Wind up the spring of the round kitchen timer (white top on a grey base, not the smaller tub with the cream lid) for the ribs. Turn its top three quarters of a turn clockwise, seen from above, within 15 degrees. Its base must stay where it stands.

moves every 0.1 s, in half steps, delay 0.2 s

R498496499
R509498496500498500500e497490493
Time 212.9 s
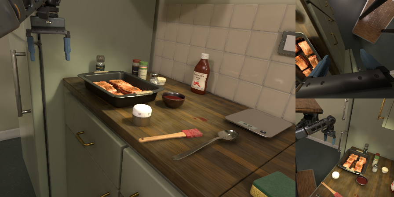C519 R425538423504600499412502452094e414516342

R526500492501494498500e493484489
R547502489501488494500e495512492
R565502486504484486500e495526497
R578504484504482479500e496544502
R586504482502480473500e494556501
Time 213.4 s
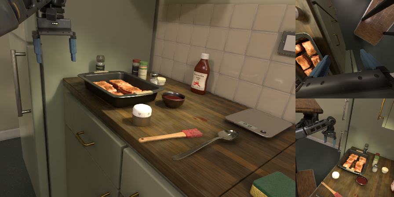C519 R432539422506600500416505446094e413515341

R592506484502480471500e496558507
R596506481501480468500e492554505
R599506481498480473500e493540503
R602510478494478480500e498514503
R604512479490476489500e504478498
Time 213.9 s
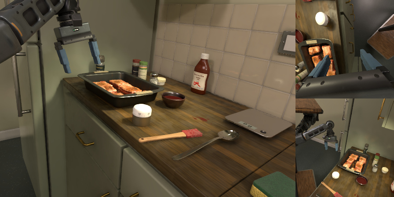C519 R453541418526596504428523434094e412528342

R602516478490476496500e508448495
R595516479490478508500e513428501
R584516479491480518500e527432526
R573518481492480525500
R565520486494482529500
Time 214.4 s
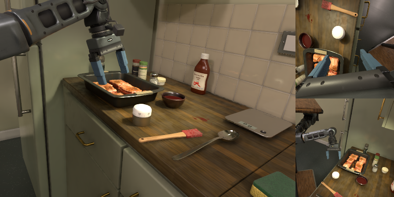C519 R482546413529596503445519418094e413521342

R558522486495484527500
R552522487497484524500
R542522488498486518500
R536524491497488512500
R525520494499490506500
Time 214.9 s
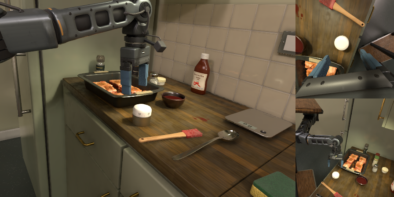C519 R498553409505600501456503410094e422514357

R517514496
R507508497500496500500
R501502498
hold
hold
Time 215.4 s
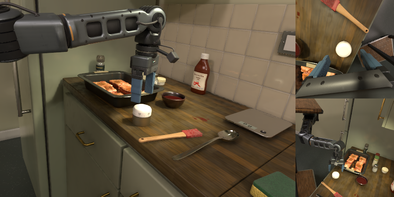C519 R503558408500600500462500407094e425514365

hold
hold
R498494496
R496492495
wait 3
R499508502500500500482
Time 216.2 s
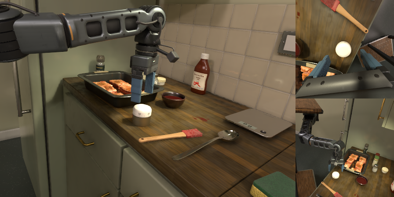C519 R503557408500600500462500407094e425514365

R501520503
R501528503
R500530500e500510500
R497532501
R498532499
R498524499
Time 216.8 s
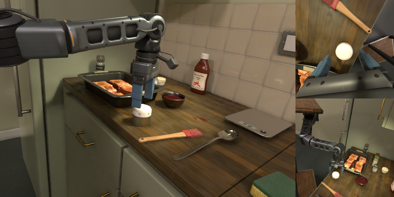C519 R504563408500600500462500407084e425516366

R498516499
hold
hold
hold
R497496498500500500472
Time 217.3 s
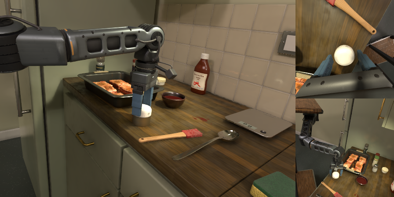C519 R504570409500600500462500407076e425520366

hold
hold
hold
hold
hold
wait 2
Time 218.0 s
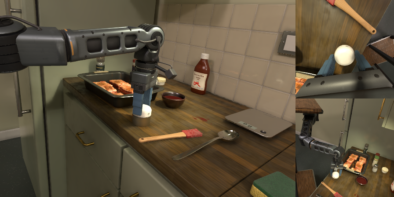C519 R504570409500600500462500407062e425520366

R499502497
R499514497
R498522499
R498526499
R498528499
hold
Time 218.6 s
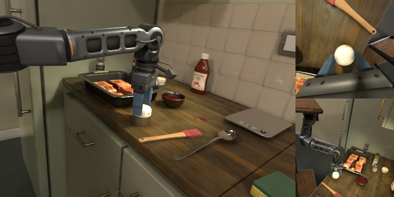C519 R504570409500600500462500407061e425520366

hold
R497528498502516501500
R497528498502534501500
R497528498502554501500
R498528499502572501500e499520502
R498528499502592501500e497520501
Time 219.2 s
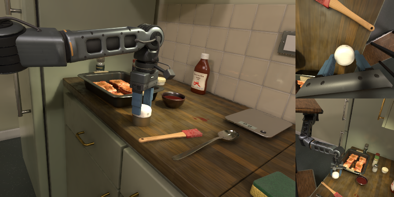C519 R504570409500600500449500414061e425520366

R498528499502604501500e497522501
R499528497502610501500e497522501
R499528497502610501500
R499528497502612501500
R498528496502612501500
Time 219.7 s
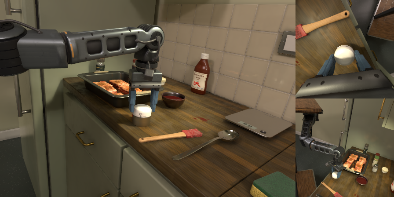C519 R504570409500600500402500483061e425522367

R498528496502610501500e496526500
R498528496501610503500e496522502
R498528496501612503500e497524505
R498528496501612503500e496530507
R498528496502612504500e498528508
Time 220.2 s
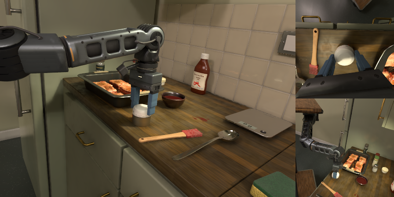C519 R504570409501600500431501572061e425525368

R496528495502612504500e497526505
R496528495503612502500
R496528495503612502500
R496528495503610502500
R496528495503610502500e495530504
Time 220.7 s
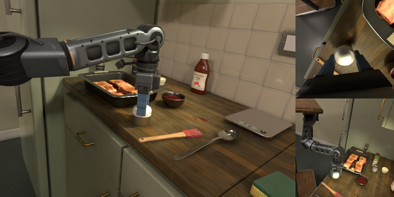C519 R504570408501600499522500598061e425528369

R496526495503612502500e495528504
R496526495502612501500e493530503
R495526497502612501500e494532506
R495526497502610501500e494532506
R495526497502598501500e494532506
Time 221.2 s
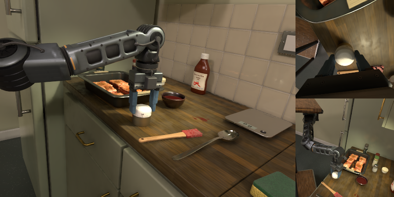C519 R504570408500600500593500536061e425531371

R495526497500582500500e495528504
R497526498499562502500
R498526496499542502500
R498526496499522502500
hold
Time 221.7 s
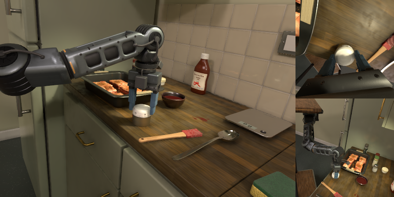C519 R504570408501600500594499465061e424535373

hold
R498514496499502502500
R498502496499502502513
R498500496
hold
hold
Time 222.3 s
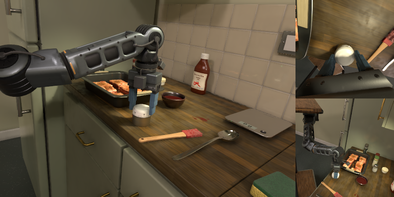C519 R504570408500600500591500459061e424536373

R497496498
hold
R497492498
R497478498
R497460498501500498520
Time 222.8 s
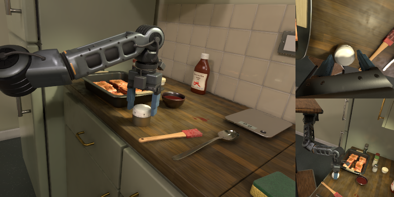C519 R504570408500600500591500459074e424536374

R497442498501500487500
R495432497501500475500
R492430498502500466500e481512451
R489436498502500462500e476520448
R480446497502500466500e478522456
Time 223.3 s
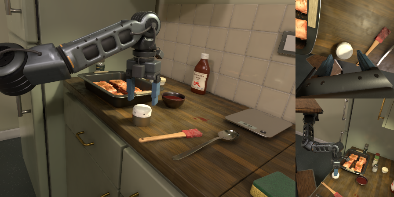C519 R503559408509600500591492459074e424535370

R473452498501500475500e480520467
R473466498501500487500e488510478
R479480496
R488490497
hold
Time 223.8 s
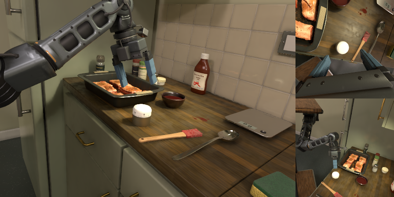C519 R499547408534594502586470459094e419539360

hold
hold
hold
hold
hold
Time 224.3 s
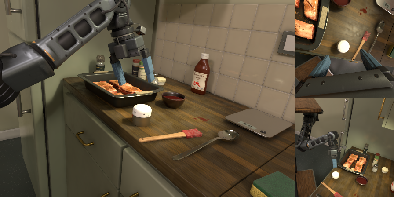C519 R498546408534594502586470459094e418539359

hold
hold
hold
hold
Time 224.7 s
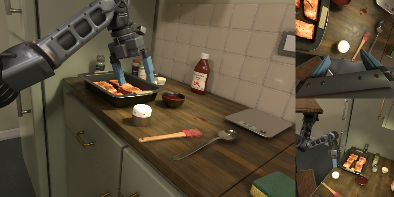C519 R498546408534594502586470459094e419539359

R497496498
hold
hold
hold
hold
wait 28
done
